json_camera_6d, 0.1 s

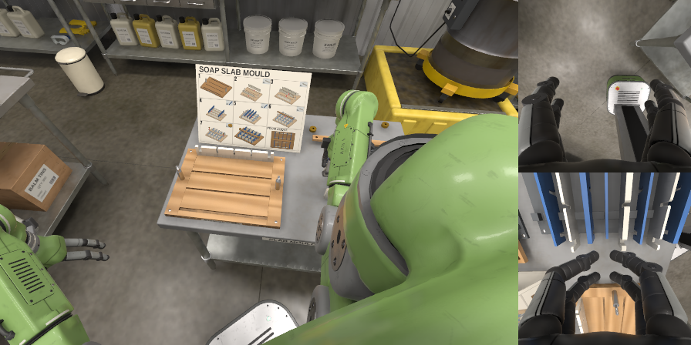R 231 -13 799, -1 57 82, -12 82 -57, 14, tips 18 -15 146, 18 15 147, -18 15 146, -18 -15 146. L -468 238 613, 0 57 82, 84 -45 31, 126, tips 18 74 147, 18 -74 147, -18 -74 147, -18 74 147. Base. Head -33 55. Camera 768, 0 -57 -82
{"right": {"position": [0.231, -0.013, 0.799], "rotation": [0.993, 0.103, -0.056, -0.116, 0.816, -0.567], "gripper": 0.014, "thumb": [0.018, -0.015, 0.146], "index": [0.018, 0.015, 0.147], "middle": [-0.018, 0.015, 0.146], "ring": [-0.018, -0.015, 0.146]}, "left": {"position": [-0.468, 0.238, 0.613], "rotation": [-0.547, -0.687, 0.478, 0.837, -0.450, 0.312], "gripper": 0.126, "thumb": [0.018, 0.074, 0.147], "index": [0.018, -0.074, 0.147], "middle": [-0.018, -0.074, 0.147], "ring": [-0.018, 0.074, 0.147]}, "base": [0.000, 0.000, 0.000], "head": [-0.579, 0.964]}

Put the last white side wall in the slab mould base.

{"right": {"position": [0.283, 0.005, 0.787], "rotation": [0.993, 0.097, -0.065, -0.117, 0.814, -0.569], "gripper": 0.015, "thumb": [0.018, -0.015, 0.146], "index": [0.018, 0.016, 0.147], "middle": [-0.018, 0.015, 0.146], "ring": [-0.018, -0.015, 0.146]}, "left": {"position": [-0.468, 0.238, 0.613], "rotation": [-0.547, -0.688, 0.477, 0.837, -0.449, 0.312], "gripper": 0.126, "thumb": [0.018, 0.074, 0.147], "index": [0.018, -0.074, 0.147], "middle": [-0.018, -0.074, 0.147], "ring": [-0.018, 0.074, 0.147]}, "base": [0.000, 0.000, 0.000], "head": [-0.579, 0.964]}
